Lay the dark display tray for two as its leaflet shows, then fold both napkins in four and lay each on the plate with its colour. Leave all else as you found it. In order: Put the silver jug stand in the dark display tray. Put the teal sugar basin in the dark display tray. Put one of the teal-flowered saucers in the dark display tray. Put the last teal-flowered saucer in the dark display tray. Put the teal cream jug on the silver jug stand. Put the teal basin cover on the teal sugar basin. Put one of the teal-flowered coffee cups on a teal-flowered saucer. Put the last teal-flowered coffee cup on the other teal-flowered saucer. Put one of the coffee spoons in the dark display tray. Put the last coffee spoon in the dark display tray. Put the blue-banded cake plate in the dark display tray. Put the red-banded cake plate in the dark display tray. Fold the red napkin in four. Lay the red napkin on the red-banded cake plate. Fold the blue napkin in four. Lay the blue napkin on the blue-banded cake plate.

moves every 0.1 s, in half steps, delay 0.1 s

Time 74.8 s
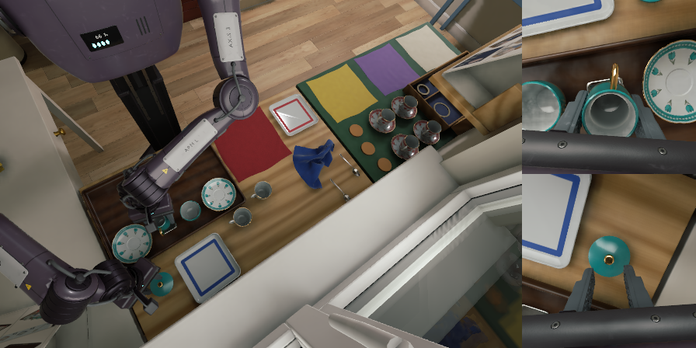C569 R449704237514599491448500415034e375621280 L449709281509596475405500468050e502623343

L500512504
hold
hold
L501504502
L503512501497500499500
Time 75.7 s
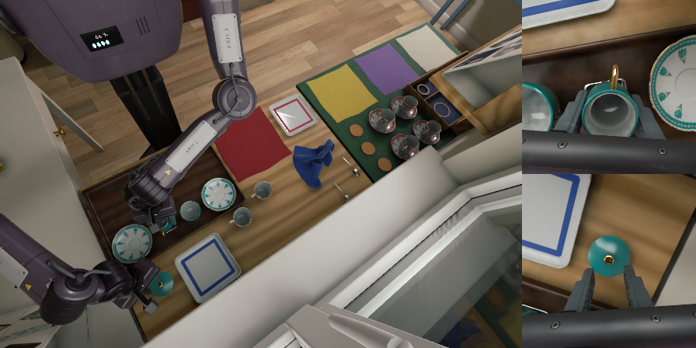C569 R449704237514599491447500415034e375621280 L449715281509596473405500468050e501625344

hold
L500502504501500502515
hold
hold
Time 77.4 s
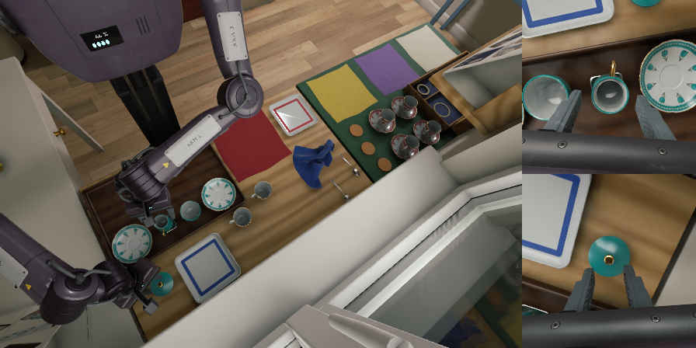C569 R449704237515599491448500415034e375621280 L449700283508596473405499469065e505623344

L544454511
L565458514500502500507
L583472524503510501500e576476521
L592486535504520500500e593456525
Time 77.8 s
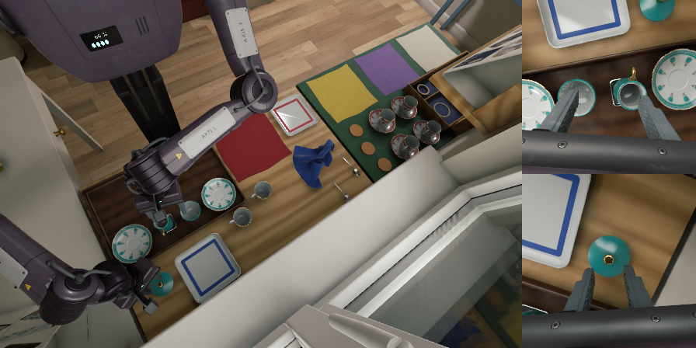C569 R449704237515599491448500415034e375621280 L460690285508596473405499470072e513621346

L597496539506524499500e593458541
L598500541506526499504e585472558
L597502544504526500500e577478568
R499500503 L597502544504524500500e570478572
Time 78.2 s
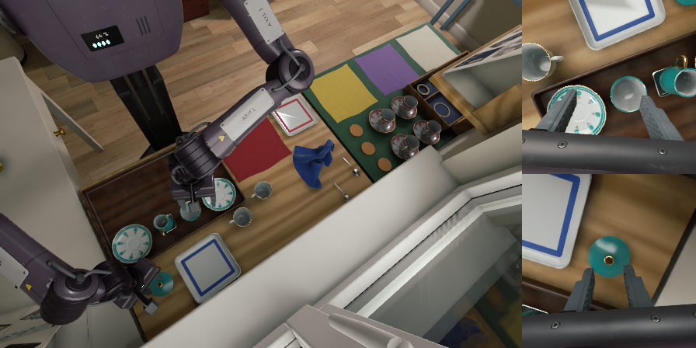C569 R449704237514599491448500415034e375621280 L481690293504597475401501488076e533613355

R501506502 L598502541504524500500e561474573
R503514501 L598502541506526501505e554472573
R503520501 L598500541506526501500e546470571
R503522501 L598500541504524500500
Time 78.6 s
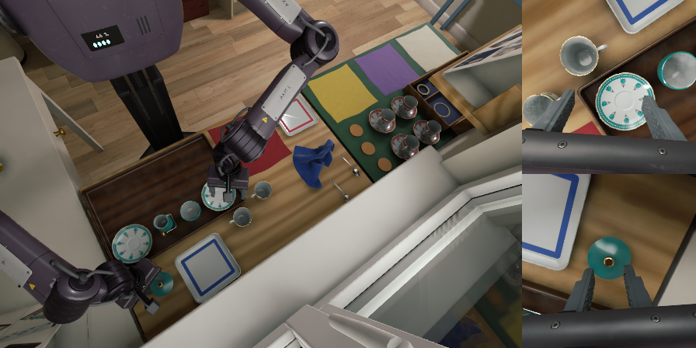C569 R450706237514599491448500415034e376622280 L502690302499598479400500508081e547607372

R504524500 L596500542503524498500
R504524500499500498497 L591504541504524500503
R503524501 L576510536504518500500
R502524499 L556518527502512499500
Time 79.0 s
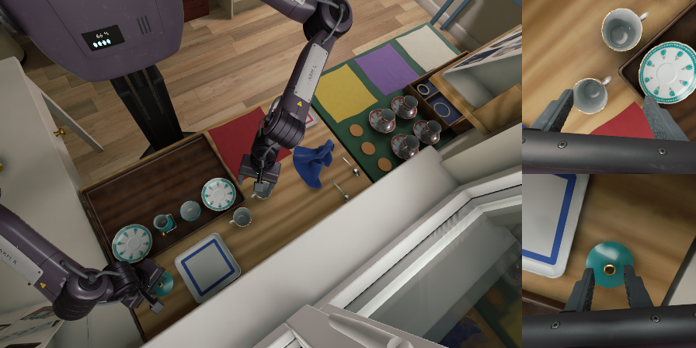C569 R451712236515598491447500415034e378623281 L523691310496598482403500525084e554602387

R502522499 L533522520
R502516499 L517520513
R500508500 L507512507
hold
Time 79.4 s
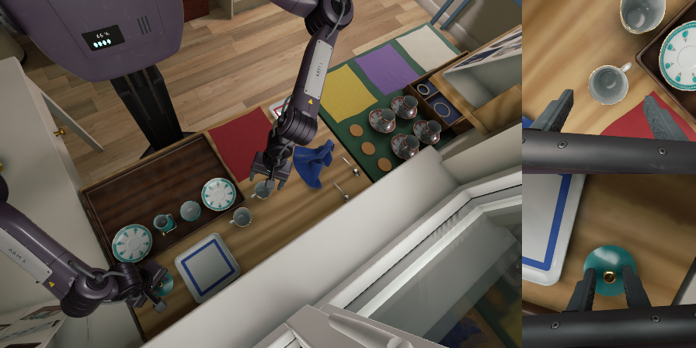C569 R452717236515598491448500415031e380625281 L530695314495598483404500529084e555601392

hold
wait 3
L497498499
hold
hold
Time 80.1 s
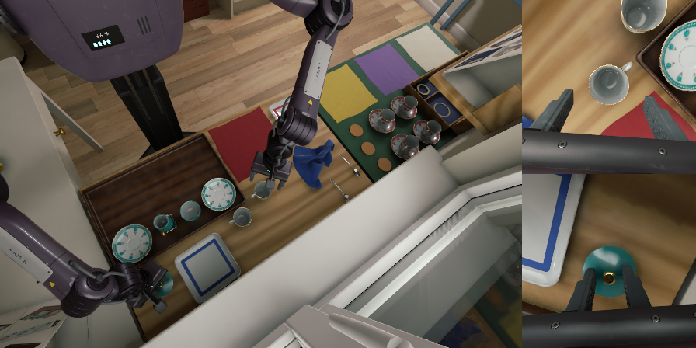C569 R452717236515598491448500415031e380625281 L530696314495598483404500529084e555601392

hold
R498498504500500500468
hold
R498500501
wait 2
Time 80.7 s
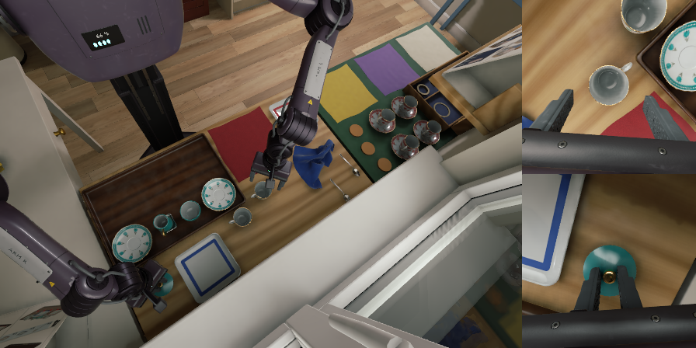C569 R451717236515598491447500415015e380625281 L530696314495598483404501529084e555601392

hold
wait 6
R499488503
R500474504
R503454505
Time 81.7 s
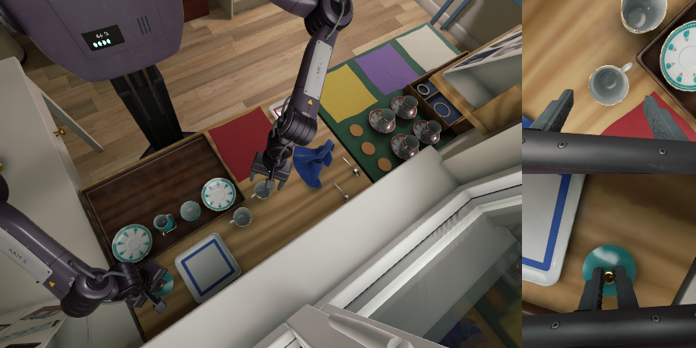C569 R451716236515598491448500415014e380625281 L530696314495598483404500529084e555601392

R504438510
R505432511
R506432513
R509438518
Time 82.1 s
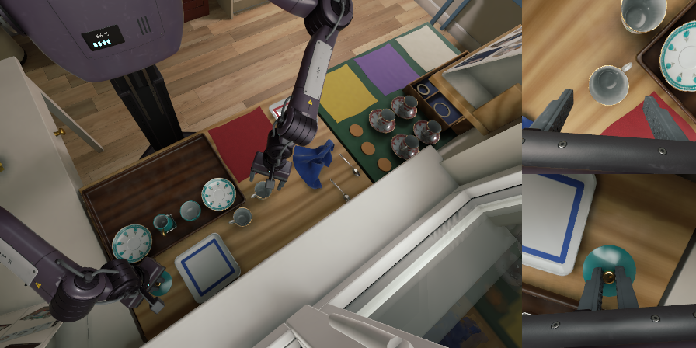C569 R452704237515598490447500415014e377622280 L530696314495598483404500529084e555601392

R511446526
R514460543e502482487
R518470560e500474481
R523482575e503476482
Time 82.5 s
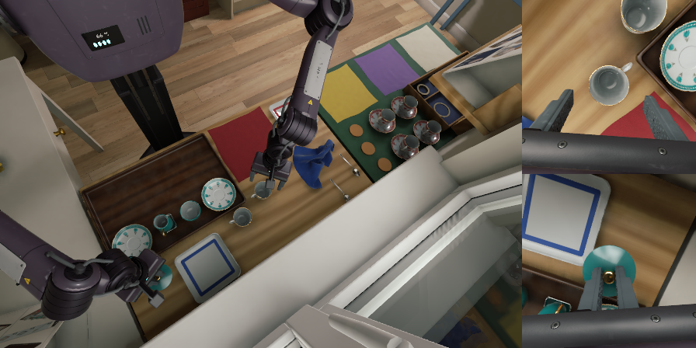C569 R455693243515598491447500415014e376619278 L530696314495598483404500529084e555601392

R527494589e511478484
R528498595e518478484
R528500595e527484486
R528500595e536484485
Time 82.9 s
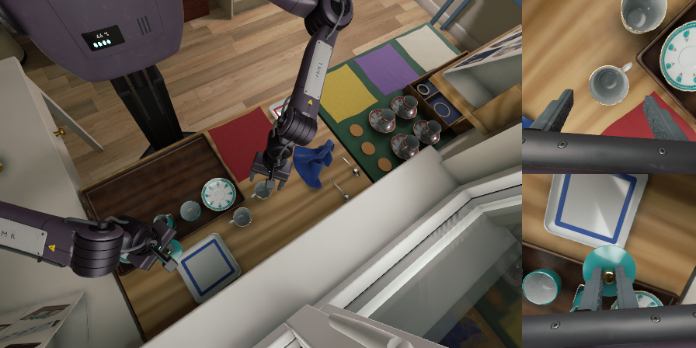C569 R461690261515598490447500415014e377614274 L530695314495598483404501529084e555601392

R527500594e543484486
R523502584e542496493
R519506573e539502499
R511516559e532500499
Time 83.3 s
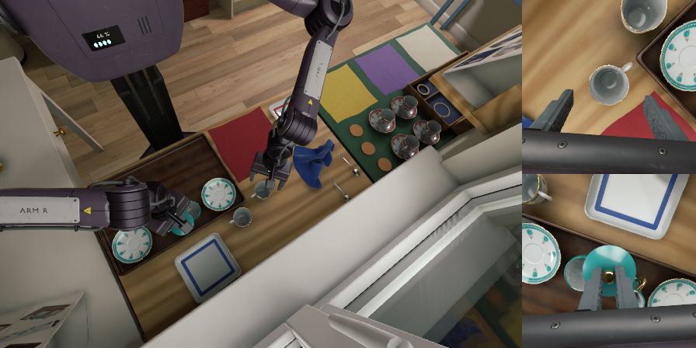C569 R467691281515598490447500415014e385612272 L530696314495598483404500529084e555601392

R504526545e523506503
R500534531
R500534519
R499530510
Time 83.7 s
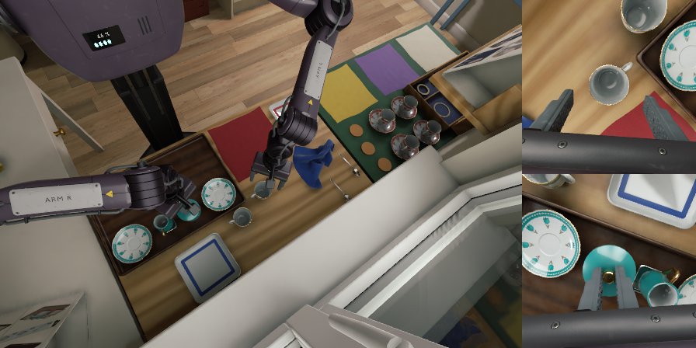C569 R469697291515598491447500415014e390613273 L530696314495598483404500529084e555601392

R498524504
R496514500
R497504499
hold
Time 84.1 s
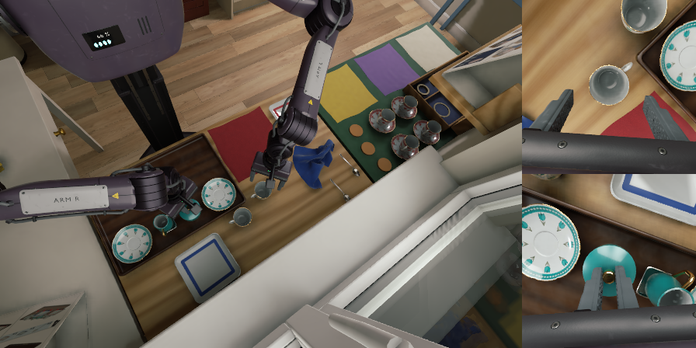C569 R469702292515598491448500415014e390616274 L530696314495598483404500529084e555601392

hold
R499504503
R499510503
R498512501
